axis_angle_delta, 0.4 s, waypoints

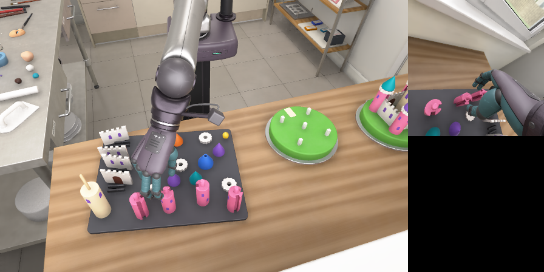R 791 -114 134, 0 0 -100, 85 -53 0, 46, tips 15 16 124, 24 77 125, 6 78 125, -10 40 66, -21 39 60. Camera 1131 -51 678, -65 5 -76, 9 100 -1

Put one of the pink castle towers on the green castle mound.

position: 0.1 0.0 -5.3; rotation: -0.05 0.00 1.00 0.5; gripper: 4.6; thumb: 0.0 0.0 0.0; index: 0.0 0.0 0.0; middle: 0.0 0.0 0.0; ring: 0.0 0.0 0.0; little: 0.0 0.0 0.0
